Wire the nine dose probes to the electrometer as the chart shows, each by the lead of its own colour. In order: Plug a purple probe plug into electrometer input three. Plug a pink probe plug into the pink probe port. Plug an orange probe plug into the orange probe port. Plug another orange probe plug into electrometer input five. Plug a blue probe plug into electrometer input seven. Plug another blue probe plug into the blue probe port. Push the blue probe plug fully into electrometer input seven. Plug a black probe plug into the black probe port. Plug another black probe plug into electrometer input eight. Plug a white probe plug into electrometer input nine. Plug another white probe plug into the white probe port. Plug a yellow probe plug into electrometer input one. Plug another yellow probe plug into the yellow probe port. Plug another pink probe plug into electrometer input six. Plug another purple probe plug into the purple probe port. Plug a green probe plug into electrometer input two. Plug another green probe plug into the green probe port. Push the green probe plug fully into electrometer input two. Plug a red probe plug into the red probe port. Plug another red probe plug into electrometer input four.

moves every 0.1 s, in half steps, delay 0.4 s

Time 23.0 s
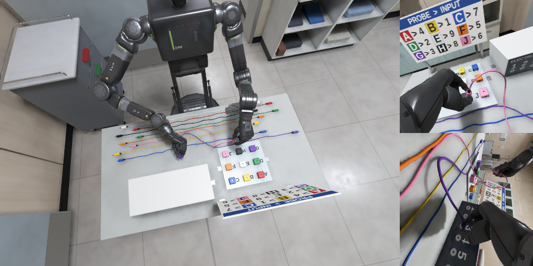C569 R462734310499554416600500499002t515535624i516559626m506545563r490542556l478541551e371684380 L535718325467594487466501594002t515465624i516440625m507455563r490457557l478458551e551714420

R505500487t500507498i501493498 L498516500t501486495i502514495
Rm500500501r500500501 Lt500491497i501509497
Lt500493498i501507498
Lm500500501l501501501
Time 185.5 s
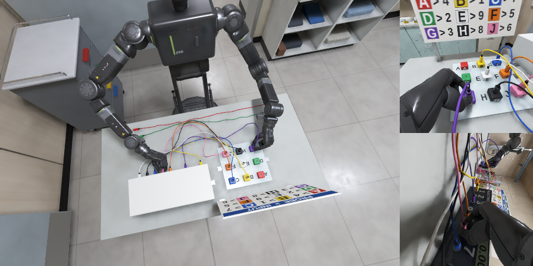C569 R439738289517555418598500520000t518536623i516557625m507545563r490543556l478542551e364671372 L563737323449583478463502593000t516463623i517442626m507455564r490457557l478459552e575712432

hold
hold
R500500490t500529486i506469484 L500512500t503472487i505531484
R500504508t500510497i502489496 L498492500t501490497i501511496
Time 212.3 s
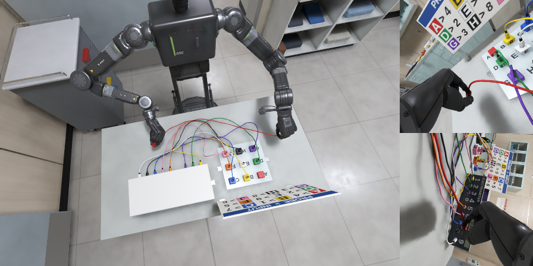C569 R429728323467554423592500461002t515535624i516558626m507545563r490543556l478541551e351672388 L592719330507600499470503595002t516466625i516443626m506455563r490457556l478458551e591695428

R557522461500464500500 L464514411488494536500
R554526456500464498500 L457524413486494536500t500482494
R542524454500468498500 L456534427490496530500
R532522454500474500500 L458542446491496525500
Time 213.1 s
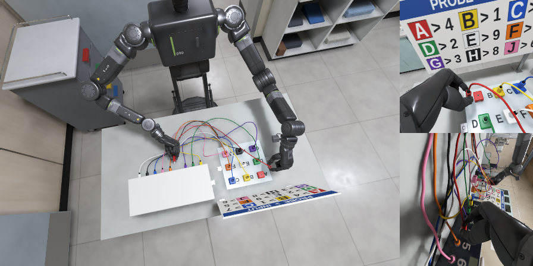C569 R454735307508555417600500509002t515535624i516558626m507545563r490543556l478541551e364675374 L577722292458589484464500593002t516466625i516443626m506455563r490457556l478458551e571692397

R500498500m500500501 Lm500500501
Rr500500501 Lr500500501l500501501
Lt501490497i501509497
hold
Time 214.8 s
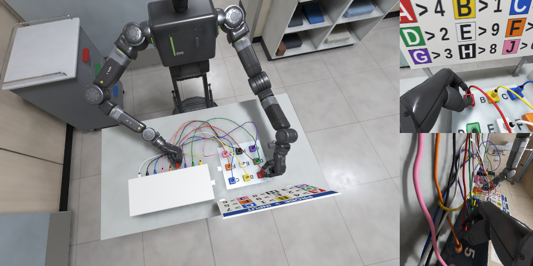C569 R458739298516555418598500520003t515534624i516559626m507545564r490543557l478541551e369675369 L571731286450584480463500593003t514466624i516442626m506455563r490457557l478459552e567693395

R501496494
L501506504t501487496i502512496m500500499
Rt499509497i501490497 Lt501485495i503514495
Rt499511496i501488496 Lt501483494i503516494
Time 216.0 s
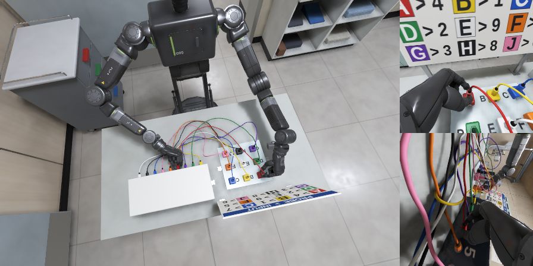C569 R460738294517555418598500520002t515535624i516558626m507545563r490542556l478541551e371675367 L570734287450584480463500593000t514465624i522443627m506455563r490457556l478459551e566693394

Rt501520493 L502504502
L501510504
L501516504
Lt503479492i503520492
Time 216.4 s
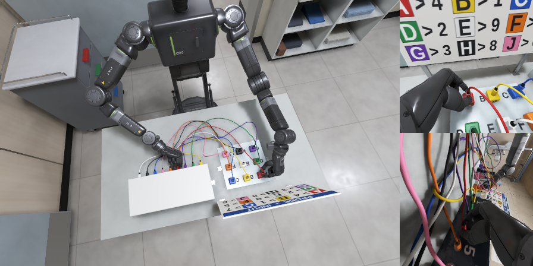C569 R459738293517555418598500520001t516535624i521557626m507545563r490543556l478541551e372674366 L570734286450584479463501593001t514465624i516443626m506455563r490457556l478458550e566693394

Rt502519493
hold
hold
R502498490t504524490i499477489 L501514506t503475490i504524490l500500501
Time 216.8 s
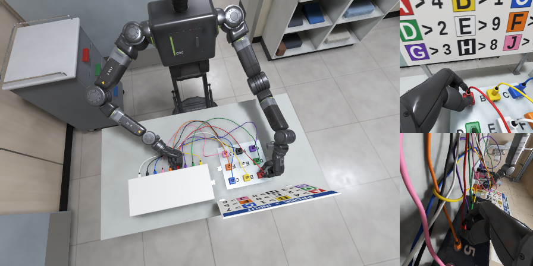C569 R459738293517555418598500520001t515535624i521557626m507545563r490543556l478541551e372674366 L570734286450584479463501593001t515465624i516443626m506455563r490457556l478458550e565693394

R503498484t506535482i502466480m500500501r500500501 L501520506t505464482i507535481m500500501
R503496478t507539479i504463477 L501526506t506460477i508539476
R501494474t506539478r499500500 L503532507i507540475
R501494474m500500499 L503536507t506461478l501500500
R499494473t504539478i508465479 L503534507m500500499
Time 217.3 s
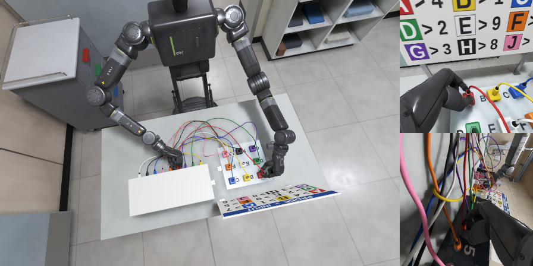C569 R459738293517555418598500520001t516535624i520557626m507545563r490543556l478541551e372674366 L570735286450584479463501593001t516465624i516443626m506455563r490457556l478458551e565693394

R500494469 L503538507
R501496467t501538479i508463477 L503540507t504463480i509543474
R502496470 L503540505
hold
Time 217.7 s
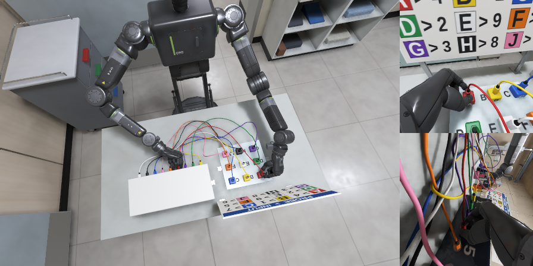C569 R460738292517555419598500521000t519535624i516557625m507545563r490543556l478541551e373674365 L570737286449583478463502593000t516463623i516441626m506455563r490457556l478458551e565693394

hold
R500500490t500530486i506471485 L499516504t502471486i506535482
R498504508t500511496i502489496 L498496502t500490497i501513496
R497504514t500499500i500501500 L498488502t501501500i500500499
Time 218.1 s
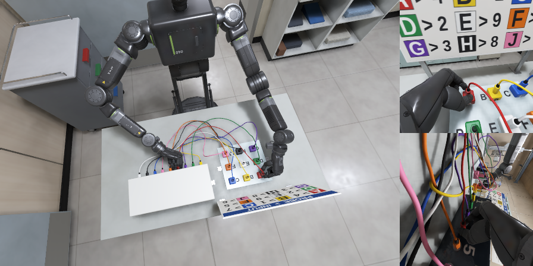C569 R460738291518556419598499521000t521536624i516557625m507545563r489543556l478541551e374673364 L570737287449583477463503593000t518462623i516441626m506455563r490457556l478458551e564693393

R496502518 L501482504i500499500
R493492525t501500500 L509476508t501500499
R488476530t501500500i500501500 L517468518t501500499i500499500
R475460532500506500500t501496499i500504499m500500501r500500501 L528464532501500496500t501503499i500496499m500500501
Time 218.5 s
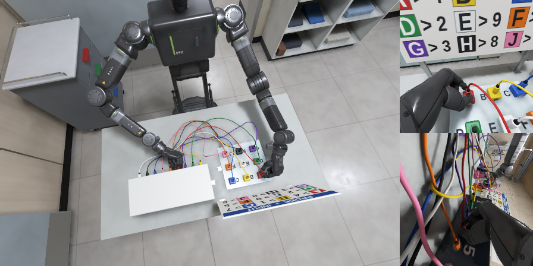C569 R460738292517555418598500520001t520535624i516557625m507545563r489543556l478541551e373674365 L570737286450584479463501593000t517463624i516441627m506455563r490457556l478458551e565693394

R460450533502512498500t497490500i499511500m500500502r500500503l500499504 L533458548504502493500t499510500i499491498m500500502r500500503l500500503
R442446531505520497500t496486500i499516500m500499507r500498506l500499503 L533450564505502487500t498515501i499487499m500501507r500503506l501502505
R427442528507530495500t495483500i499518500m499499504r500499503l501498506 L530448580506504479500t498518501i499485499m500501505r500501504l501502506
R419444524508536493500t497485500i500515500m499498508r500498505l501499504 L524450591507504475500t499518501i500485500m500500506r500502506l500501503
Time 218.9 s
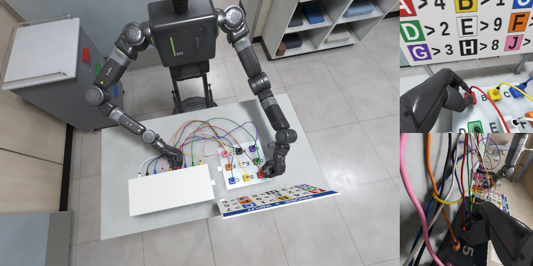C569 R459737295517555418598500520005t520533624i516559625m507545563r489543556l478541551e369673368 L571734287450584480463500593003t517465624i516438627m506455563r490457556l478458551e567694396

R416450519508536493500m499500506r500499504l501499504 L519452594508504473500t499512500m500500506r500501505l500500502e554502573
R415454515509536496500m500500505r501498503 L516456597510504473500r500502503l500500502
R414456511509536496500t499498500r500500502 L514460597510506473500r500500502
R412458508507536495500m500500501r500500502l500500501 L512460597510506473500t500501500
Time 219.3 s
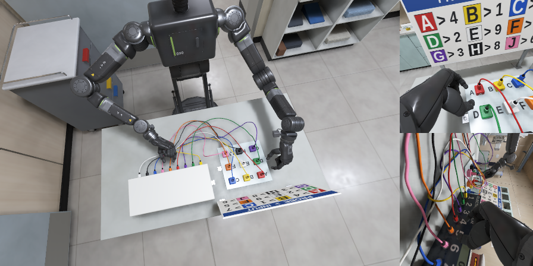C569 R446725302506557418600498505025t517520624i515574625m507544568r490542561l478540555e358664375 L579723300459589483464501593022t516478624i515426625m506456568r490459561l479460556e576697407

R413460506507536495500 L508464596509504475500l500501501
R422464504507530495500 L507468585508504479500
R434470503505524497500 L506476569508504483500
R451478500504518499500 L504482550504502489500
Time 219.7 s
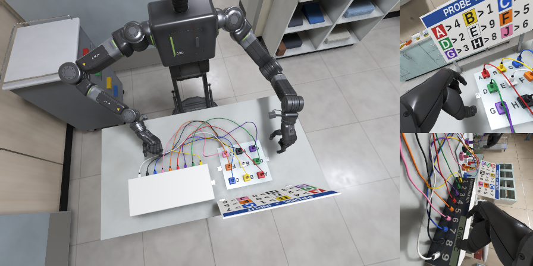C569 R427716306486562423597494478039t516510624i515584625m506544573r490540565l479539559e349657386 L584714321477597489467503594039t515490624i515416625m506456574r490460565l478460558e587697423

R469486500502512498500 L502488531504500493500l501500500
R486494499 L503494515503500496500
hold
hold
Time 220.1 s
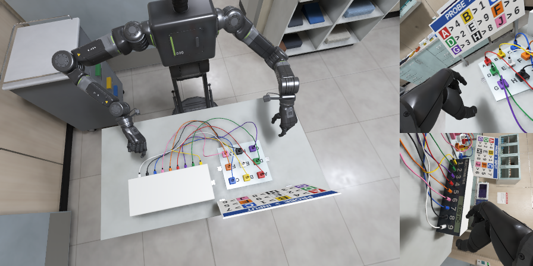C569 R410708307472567431590492456039t515509624i515584625m506544574r490540566l478539560e343652396 L586708339493600495470503595040t515491624i515415625m506456574r490460566l478461559e594693436

hold
hold
hold
L500500500
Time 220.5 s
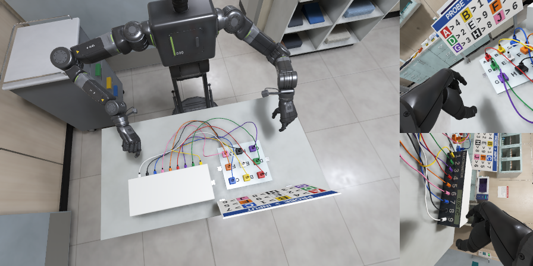C569 R405707307469568433587492452039t515509624i515584625m506544574r490540566l478539560e342651399 L587706344497600496470503595040t515491624i515415625m506456574r490460566l479461559e596691439

L500500498
hold
R500498500 L500500500
hold
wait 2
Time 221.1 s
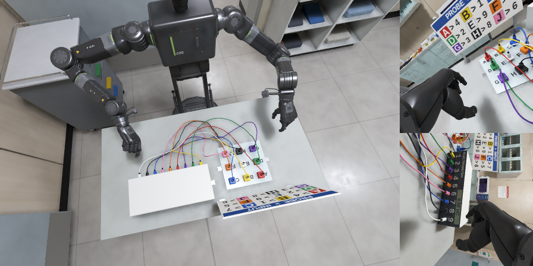C569 R406707307469567433587492452039t515509624i515584625m506544574r490540566l478539560e342651399 L587707343497600496470503595040t515491624i515415625m506456574r490460566l479461559e596691439

hold
hold
hold
hold
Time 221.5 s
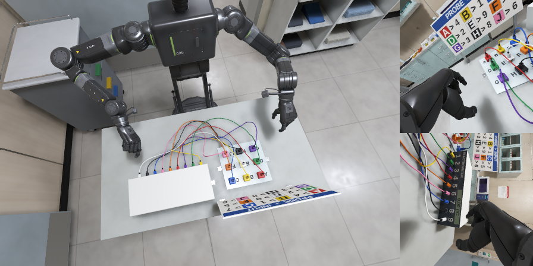C569 R406707307469568433587492452039t515509624i515584625m506544574r490540566l478539560e342651399 L587707343497600496470503595040t515491624i515415625m506456574r490460566l479461559e596692439

hold
hold
hold
hold
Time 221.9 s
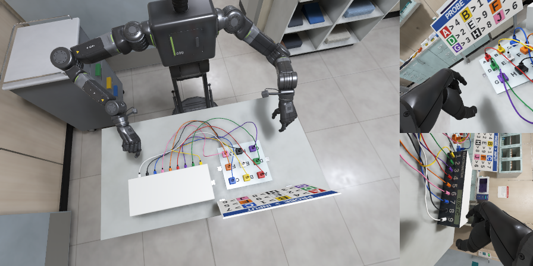C569 R406707307469567433587492452039t515509624i515584625m506544574r490540566l478539560e342651399 L587707343497600496470503595040t515491624i515415625m506456574r490460566l479461559e596692439

done
